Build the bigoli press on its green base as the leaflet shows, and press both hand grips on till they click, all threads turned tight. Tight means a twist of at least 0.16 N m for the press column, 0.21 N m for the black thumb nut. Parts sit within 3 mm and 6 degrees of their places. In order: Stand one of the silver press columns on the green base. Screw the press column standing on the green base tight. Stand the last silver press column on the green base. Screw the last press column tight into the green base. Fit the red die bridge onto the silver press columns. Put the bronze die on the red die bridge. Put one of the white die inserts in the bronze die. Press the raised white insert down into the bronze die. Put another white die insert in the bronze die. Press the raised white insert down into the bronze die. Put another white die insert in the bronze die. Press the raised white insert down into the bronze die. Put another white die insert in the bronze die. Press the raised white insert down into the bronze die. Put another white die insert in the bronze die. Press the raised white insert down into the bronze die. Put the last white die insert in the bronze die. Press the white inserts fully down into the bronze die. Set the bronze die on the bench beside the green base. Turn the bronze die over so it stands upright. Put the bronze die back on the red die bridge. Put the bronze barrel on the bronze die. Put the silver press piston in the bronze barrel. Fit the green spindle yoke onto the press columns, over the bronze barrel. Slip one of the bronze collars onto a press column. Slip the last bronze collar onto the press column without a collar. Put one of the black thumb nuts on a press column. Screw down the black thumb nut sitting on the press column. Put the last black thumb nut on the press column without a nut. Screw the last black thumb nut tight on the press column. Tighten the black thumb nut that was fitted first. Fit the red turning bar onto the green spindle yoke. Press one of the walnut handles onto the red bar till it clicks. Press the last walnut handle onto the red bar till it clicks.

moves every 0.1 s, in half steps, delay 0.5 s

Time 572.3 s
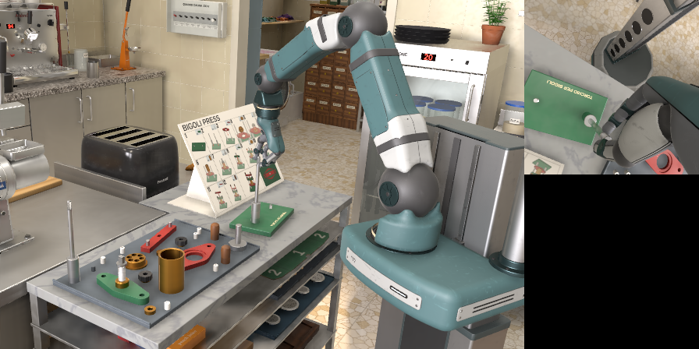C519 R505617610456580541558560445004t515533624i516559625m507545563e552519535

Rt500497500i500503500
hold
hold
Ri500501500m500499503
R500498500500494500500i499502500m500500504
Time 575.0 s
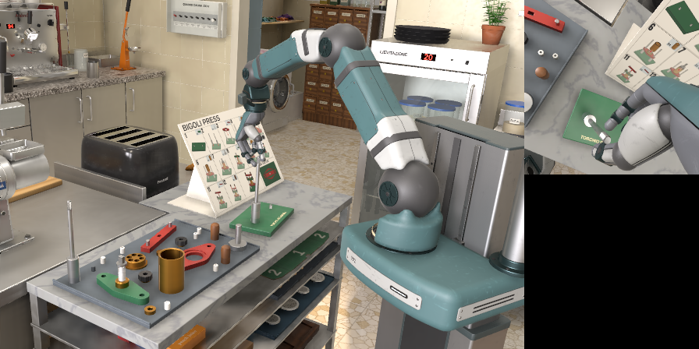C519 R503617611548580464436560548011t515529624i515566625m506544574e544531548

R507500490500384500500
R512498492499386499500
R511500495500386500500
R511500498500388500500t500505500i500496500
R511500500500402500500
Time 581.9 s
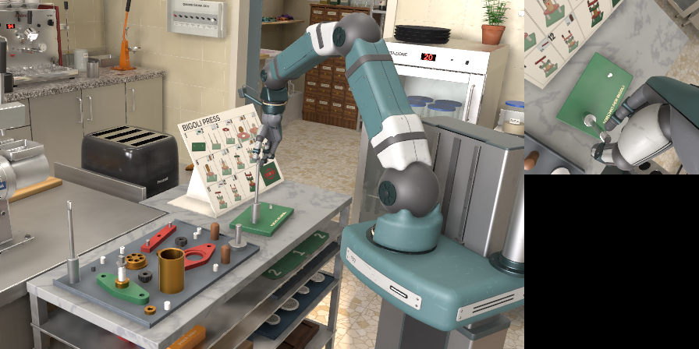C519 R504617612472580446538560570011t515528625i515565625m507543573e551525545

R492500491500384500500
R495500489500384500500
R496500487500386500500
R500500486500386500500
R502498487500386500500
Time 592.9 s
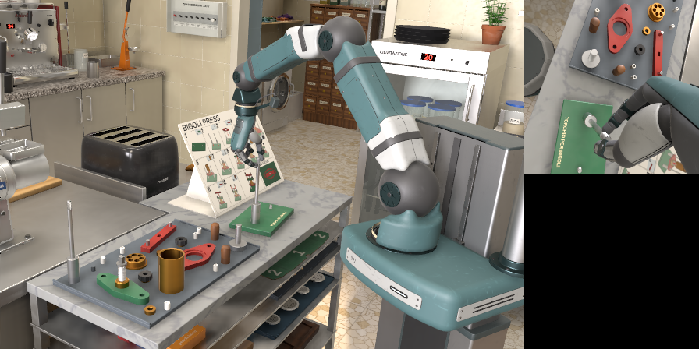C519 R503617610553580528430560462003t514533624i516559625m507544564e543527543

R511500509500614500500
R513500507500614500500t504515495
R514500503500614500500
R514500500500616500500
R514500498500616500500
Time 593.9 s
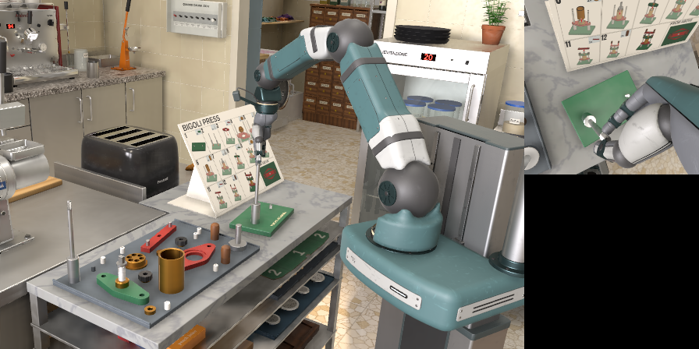C519 R504617612493580441509560580004t514532624i516558625m507545563e549527546

R500500486500616500500
R498500486500614500500
R496500487500606500500
R495500491499590499500
R495500494500562500500t505515495i502488496
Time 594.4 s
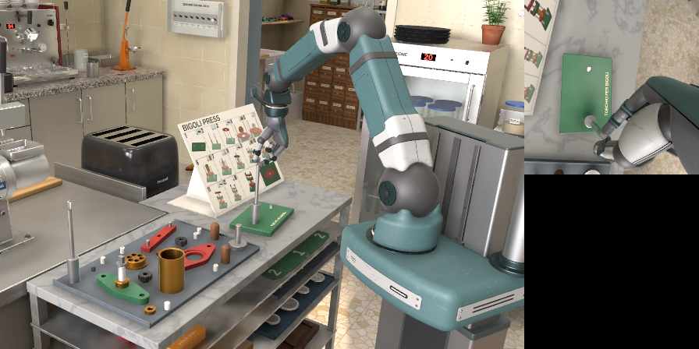C519 R505617611444580478574560529004t514532624i516558625m507545563e553521540

R497500497500528500500
hold
hold
Rt502511497i501491497
Rt500504499i500497499
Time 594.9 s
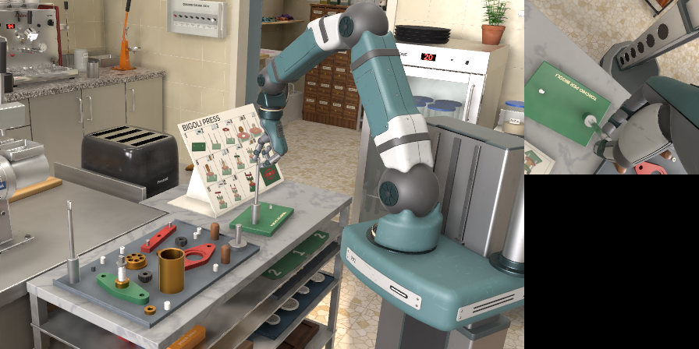C519 R505617610452580536564560452004t514532624i516558625m507545563e552519535

Rt500499500i500501500
Rt500497500i500503500
Rt501496500i500504500
Rt500497500
Rt500499500
Ri500502500m500499503
R500500500500494500500m500500504
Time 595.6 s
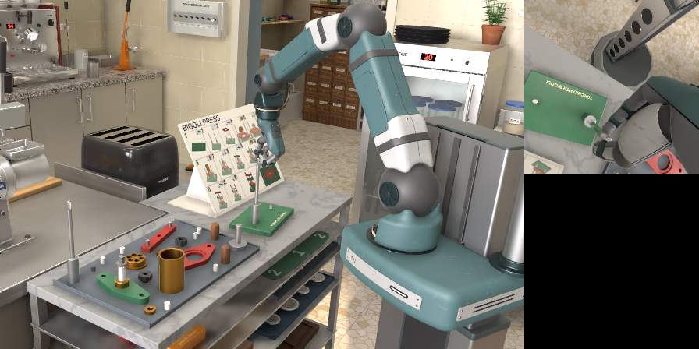C519 R505618610457580541558560445006t515531624i516560625m507545563e551519535

R503500503500468500500m500498506
R504500507500438500500m500500506
R504498510500412500500i499501500
R502500511500394500500m500501504
R501500513500386500500
R498500513500386500500
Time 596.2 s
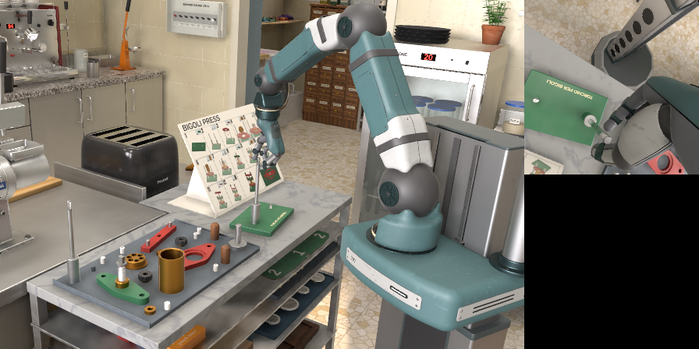C519 R504618610456580541559560446011t515528624i516564625m507544565e552519535

R497500511501386501500m499500502
R493500510501384501500
R491498508500384500500
R490500507500384500500
R487500504501386501500
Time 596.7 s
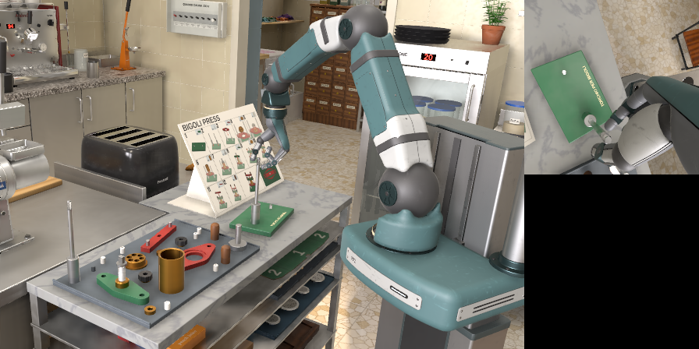C519 R505618611440580494580560507011t515528624i515566625m507544572e553521538

R486500500500386500500
R487500498500384500500
R487500495500384500500
R490500493500386500500
R492500491500384500500
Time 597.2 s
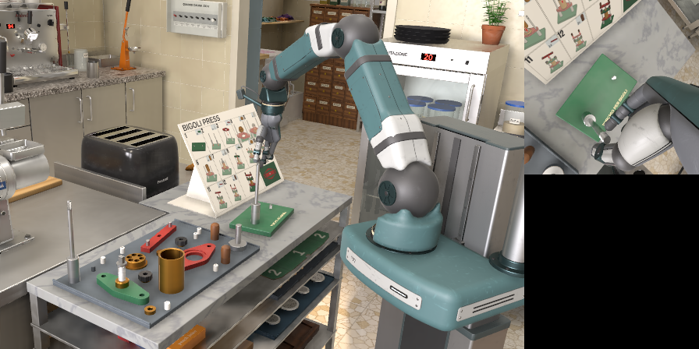C519 R504617612478580444530560574011t515528624i515566625m506544574e550526545

R493500490500386500500
R496500487500384500500
R498500486500386500500
R502498487500384500500
R505500487500384500500
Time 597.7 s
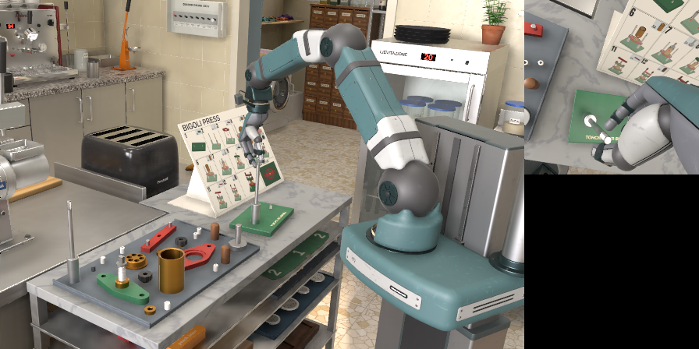C519 R503617611539580454448560561011t515528624i515566625m506544574e545531548

R506500489500386500500
R507500490500386500500
R510498493500386500500
R511500495499384499500
R513500496499388499500t500505500i501495500
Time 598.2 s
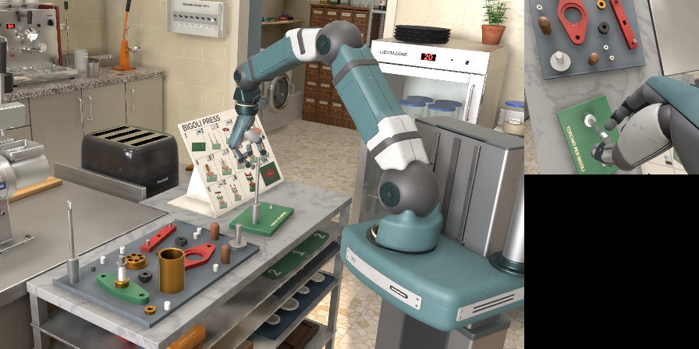C519 R503617611559580514422560482011t515528624i515566625m506544574e543529544

R511500500500402500500
R508500500500422500500i501495500
R506500500500456500500t500504500i500497500
R501500501500486500500t500504499i500497499
Rt500508497i500493497m500500497
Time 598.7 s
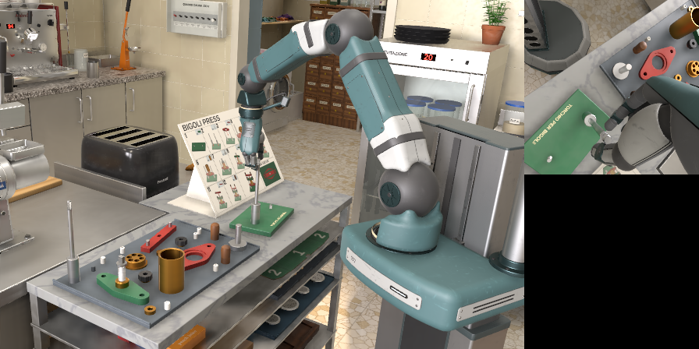C519 R504617610515580558480560423011t515528624i515566625m506544574e546522537

Rt500511496i501489496
Rm501500497
R499498499m500500497
Rt500510497m500500497
Rm500500497
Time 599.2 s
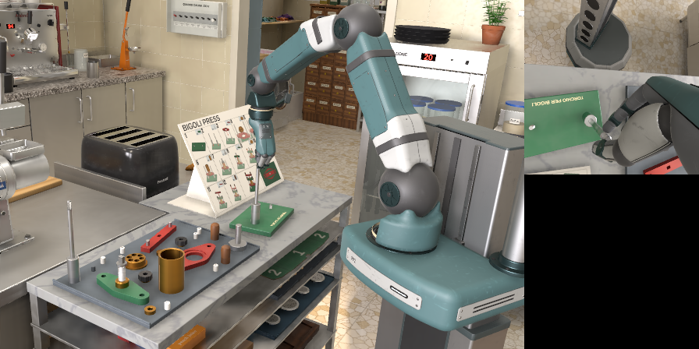C519 R504617610481580557525560424005t516532625i516561626m506544574e549520535

R499498499500516500500m500500497
R493500498500548500500
R490500498501578501500m500500497
R489500500501600501500
R486500502500612500500m500500497
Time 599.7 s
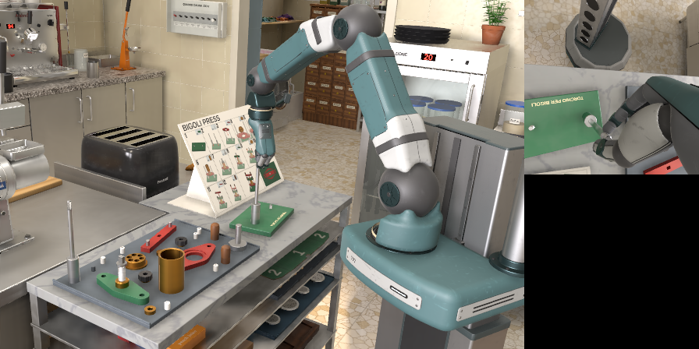C519 R504618610481580557525560424003t516533624i516559625m506544570e549520535

R486500505500616500500
R488500508501616501500i501493498m500501498
R491500511501616501500t502511497i501492497
R493500513501616501500t502510497i501493498
R497500514500616500500t503508498i501494498
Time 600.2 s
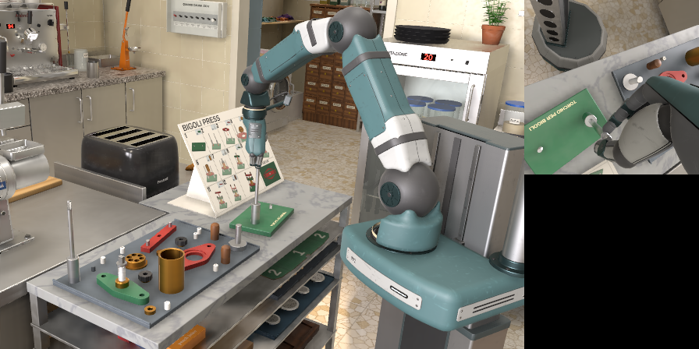C519 R504618610513580559483560422003t514533624i516559625m506544565e547522537

R500498514500616500500t503507498i501495499
R502500514500616500500t502506498i500496499
R507500513501616501500t502504499i500498500m500500501
R510500510501616501500t501505499m500499502
R510500507500616500500t501506499i500497499
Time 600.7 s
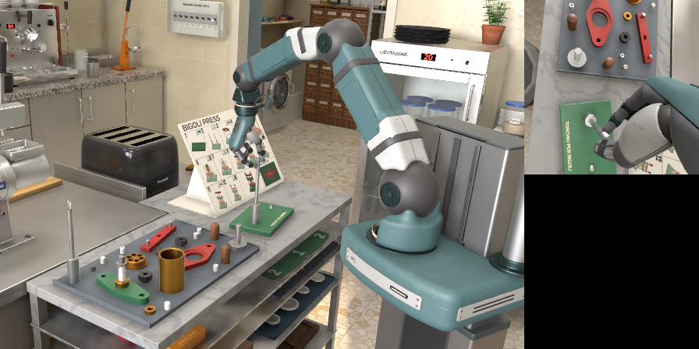C519 R503618610558580515423560479004t514533624i516559624m506545563e543529544

R511500506500616500500t501505499i500497499
R513500502500616500500t502505499m500500501
R514500500500616500500
R511500498500606500500m500500501
R507500496500592500500t503506498
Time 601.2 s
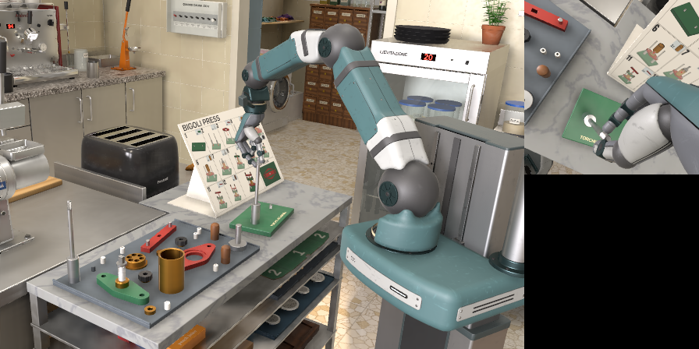C519 R503618611540580456446560559005t515532624i516560625m506545564e545531548

R504500499500562500500
R501500499499528499500
R500500500t503507498i500496499
Rt504508498i501494498m500501499
Rt504509498i501493498m500501498
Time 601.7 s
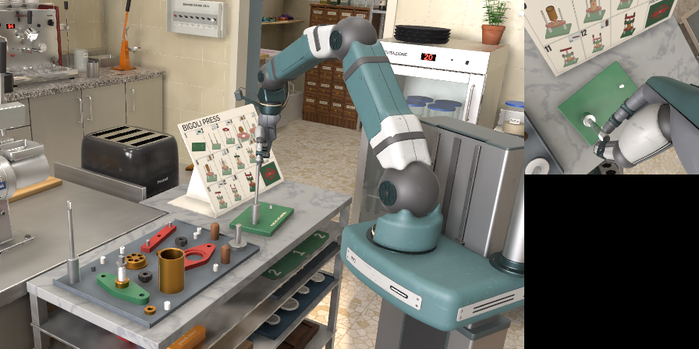C519 R504618612480580443526560576005t514532624i516560625m506544565e550526545

R499500501500500500500t502505499i501497499m500500499
Rt499500500i500501500m500499501
Rt500498500i500503500
Rt500497500i499503500
hold
hold
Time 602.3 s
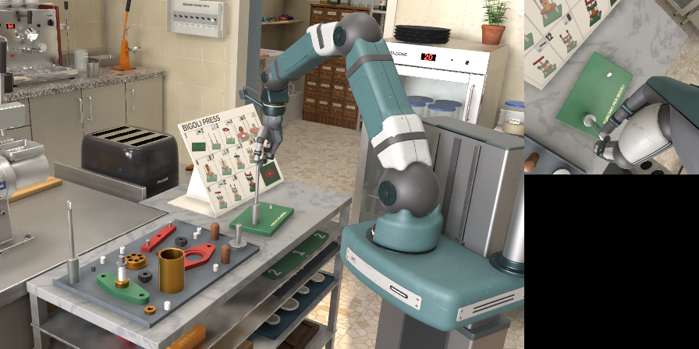C519 R505618611465580451546560565004t515533624i516559625m507545564e551525544

R500500500500490500500t501500500i500501500m500500502
R499500501500470500500t501500500i500502500m500498504
R496500501500452500500t501499500m500498504
R491500503500440500500m500498504
R493500501500438500500m500500502
R494500503500446500500m500500502
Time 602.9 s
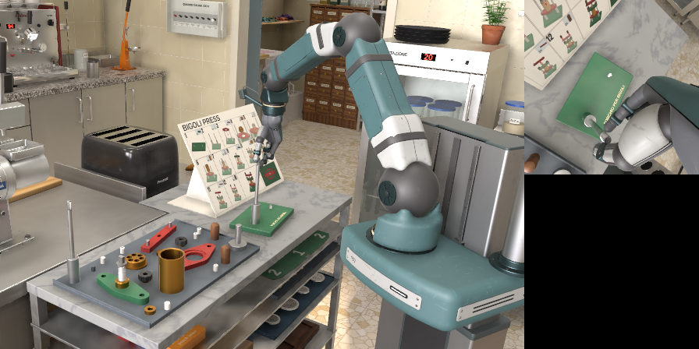C519 R504618612465580451546560565009t514529624i515563625m507544565e551525544

R499498499514468506500t500491500i500509500m500501502
R503498494539498521500
R507494487554516534500m500501502
R510494485557520537500m500501502
R509498489557516540500
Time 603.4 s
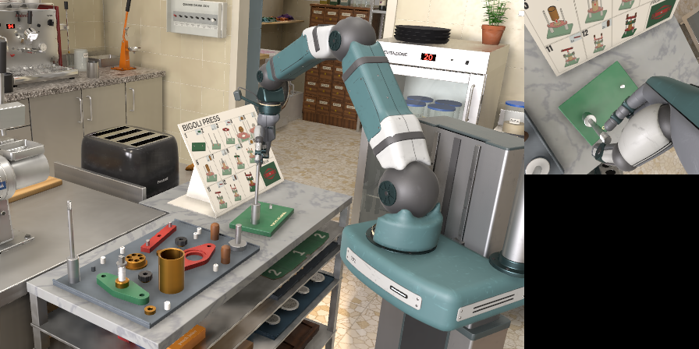C519 R504618612489580441514560579010t515529624i515565625m507541571e549527546

R506502492557512540500
R506500492544508530500
R503498494522504515500
hold
hold
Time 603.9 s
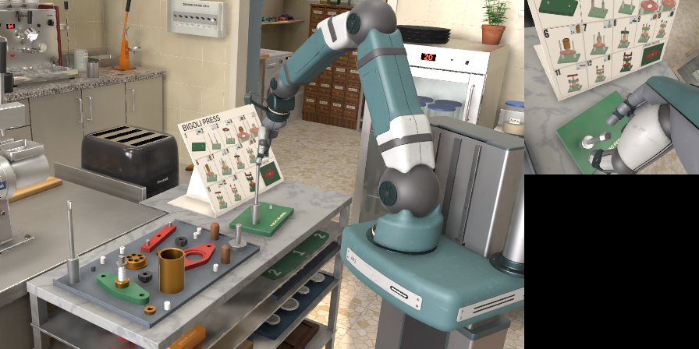C519 R504617611475593471501530595023t515520624i515574625m507543573e557516532

hold
Rt501499501i500502501
Rt500492502i499510502
Rt500481501i499520501
Rt500474499i500526498
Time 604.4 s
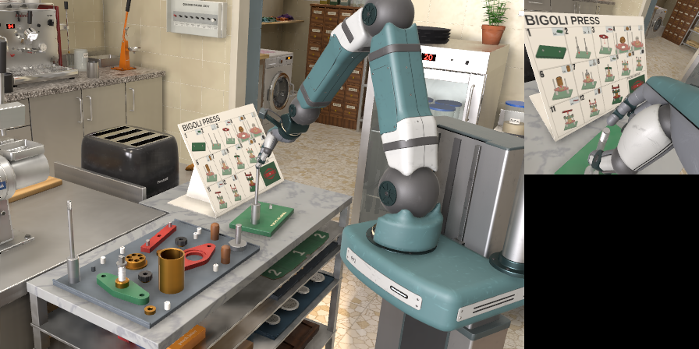C519 R504617611454589502504500600024t515520624i515574625m507543574e561512524

Rt501476497i501521497
hold
hold
hold
hold
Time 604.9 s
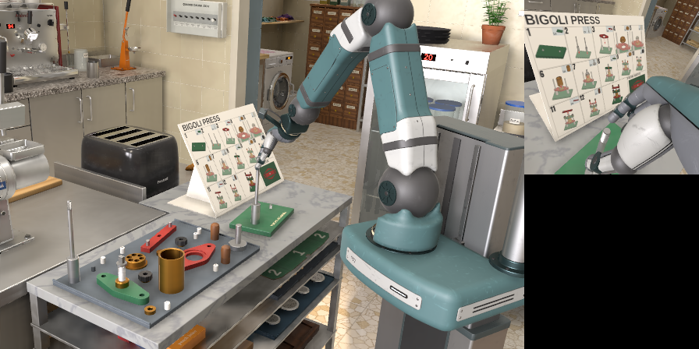C519 R504617611455589502504500600037t515512626i514585627m507543574e561512524

R500516500t500515501i500489501
R500532500t500517499i500489502
R499544501t500515497i500487500
R497550500t500511490i500488490
R497554500t500512484i500488487
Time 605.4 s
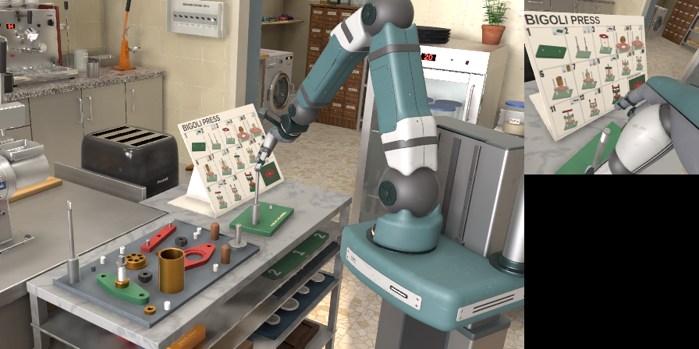C519 R504617611455589502504500600071t516488623i515606624m507543574e561512524

R497552500500500500500t500511486i501489484
R497552500t500509492i501490491
R497552500501498499500t500503497i500497495
R499552501t500504500i500498499
R499552501503498497500t500500499i500498499
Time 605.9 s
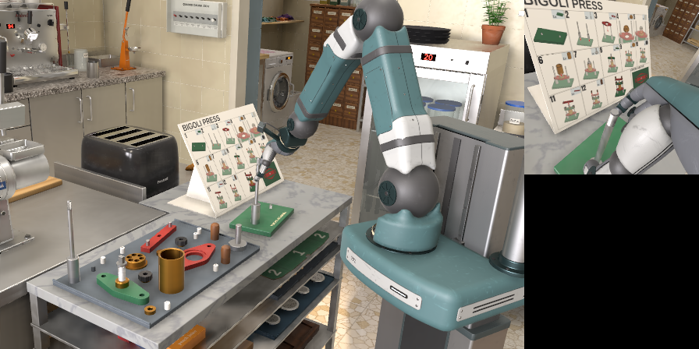C519 R504628611455589502504500600040t516509618i515585620m507543574e558515530

R499552501506494497500t500502499i501495499m500500498
R497550500509492495500t500499500i500499500m499500500
R500546500510490493500t500502500i500498500m500500499
R501540499510490493500t500499500m500500501
R501528499509492495500t500502499i500496499m500500499
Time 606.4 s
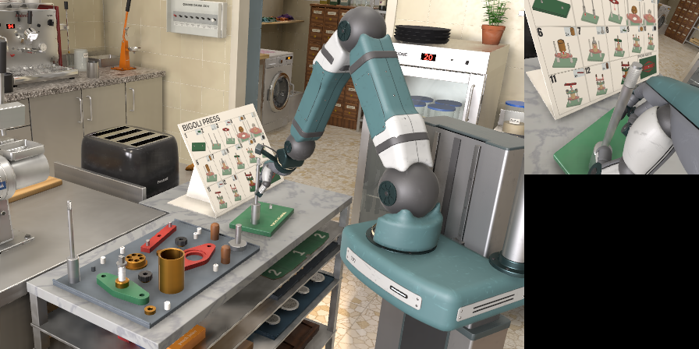C519 R503642611455589502503500600024t516520607i516575608m507543574e553521540

R500520500506494497500t500499500i500499500m500500501
R499514499t501501500i500501500
Rm500500503
R500502500500500500500
Rm500501503
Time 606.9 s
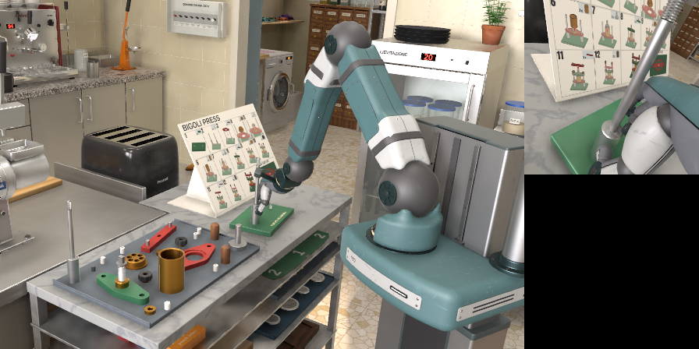C519 R503655611460591505494492599022t516521606i517572607m506543573e547529548

R499502501t500505500i500496500
Rm500500501
Ri500496500m500500501
Ri500496500
Rt500501500i500496500
Rt500502500i500496500
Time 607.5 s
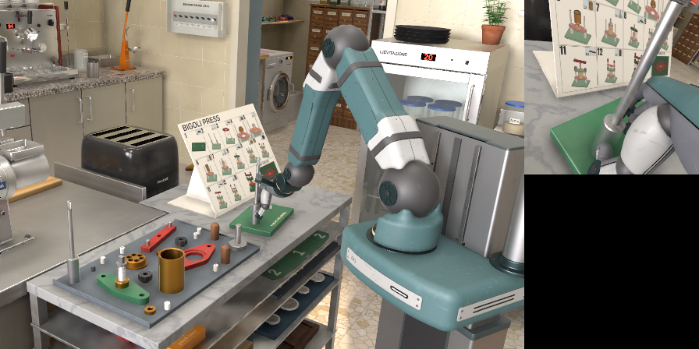C519 R504656611460591507492490599021t517522606i517572607m506543573e546531550

Rt500503500i500501500
Rt500499500i500499500
Rt501510496i502489495m500500499
Rt502520490i504479488m500500497
Rt504528484i506474482m500500497
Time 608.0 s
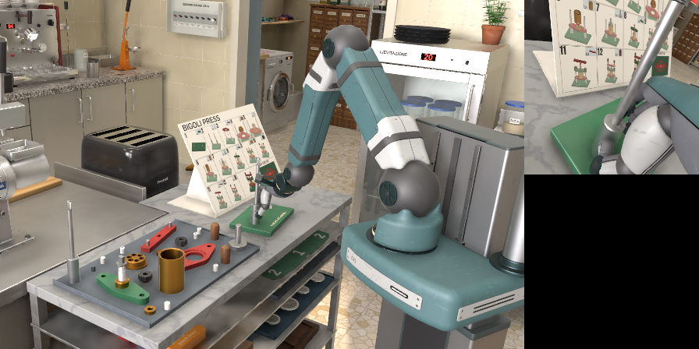C519 R504656611460591506492490599013t517527606i517566608m506543573e546531550

Rm500500497
R499500501500500500500t504529484i505473481m500500497
R500500503490506501500m500500497
R500500503479514504500m500500497
R500502503477520508500
R500502500481522512500t506528481m500500497
R501502499490522518500
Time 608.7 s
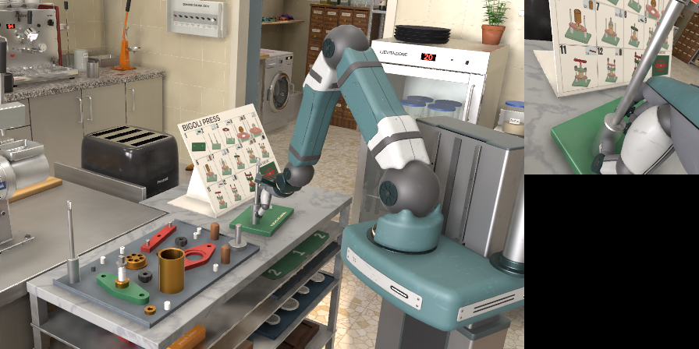C519 R503657611460591506492490599011t517529606i518565608m506544571e546531550

R501502499498522521500
R502504496502522526500t507529480i506474483m500501498
R502504496505522528500
R502504496503522530500
R500502497503520530500
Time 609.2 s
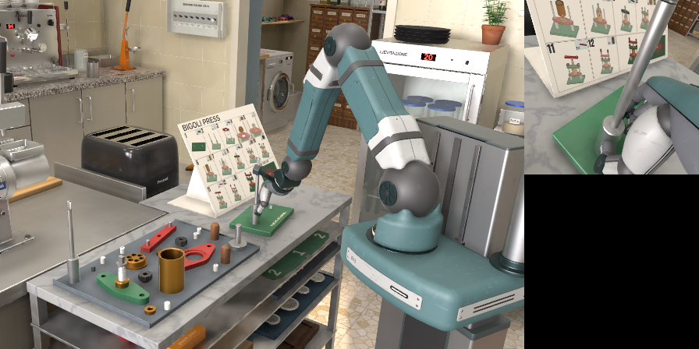C519 R503656611455589498506505600010t514529608i518565607m506544566e547530549

R499502496506518530500
R499502496508514529500
R497502497505508517500
R499500499501504507500
R497500500
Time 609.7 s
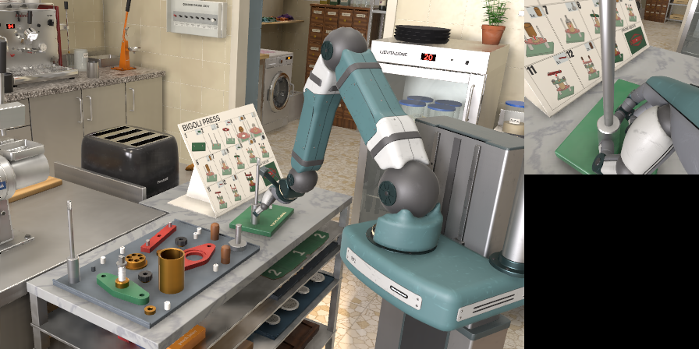C519 R503656611436576511524506597011t516529608i518564607m506545563e546533552

hold
R500500500500500500500t505529478i505474484m500500499
hold
hold
hold
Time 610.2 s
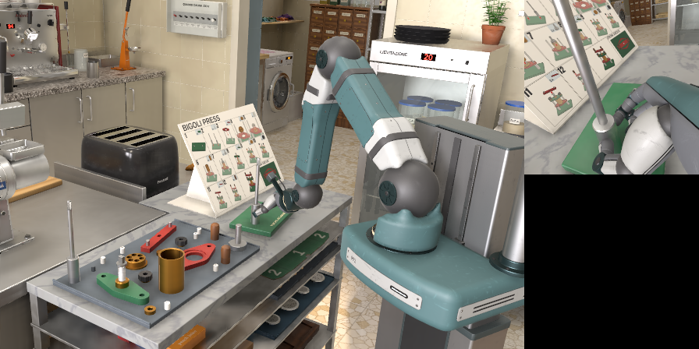C519 R504656611425562522533506594010t516529608i518564607m506545563e544538556

Rt505526482i504477486
Rt502512494i501489496
Rt500499500i500501500
Rt500497500i500503500
Rt500495500i500505500
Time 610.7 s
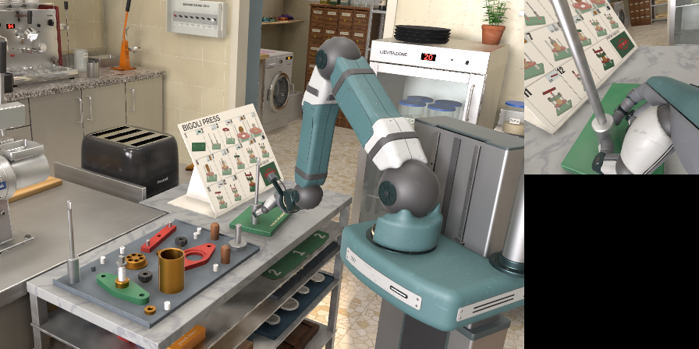C519 R504656611425562522533506594010t517529608i519564607m506545563e544538556

Rt500493499i499507500m500499504
Rt500495498i499504500m500498507
Rt500499498m500499508
Rt500501499m500500506
R493500501499494490500m500500505
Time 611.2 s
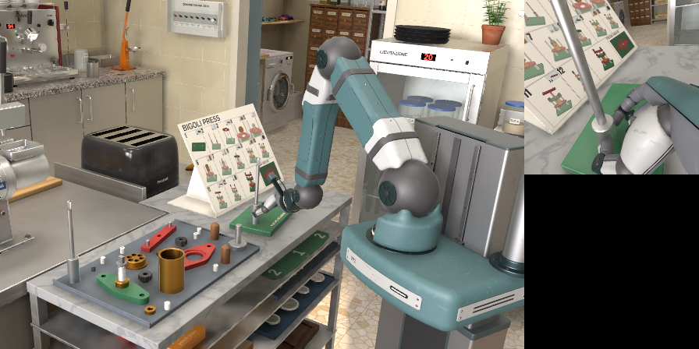C519 R504656611425562522533506594012t517528608i518565608m506545563e544538556

R489498502499486479500
R491496503501482472500
R497498500502480470500
R499498501504480472500
R499498501504478472500
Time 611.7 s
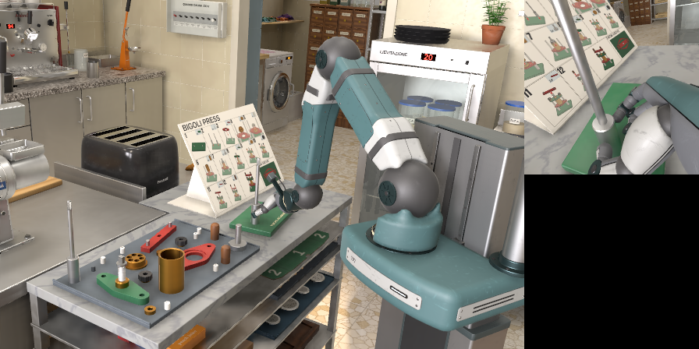C519 R504656611424562522533506594019t517522606i517570608m506543571e544538556

R499498501507478472500
R499498501508478473500
R497498503508476473500m500501501
R497496503509476475500
R497496503506484483500t500504500i500497500
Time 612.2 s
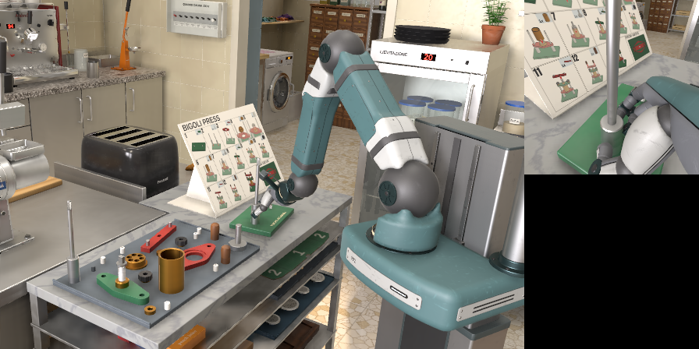C519 R503656611439578512518499598019t517523606i517570608m506543574e545534552

Rt501505500i500495500
Ri500495500
Ri500495500
Rt500502500i500501500
Rt500502500i500501500
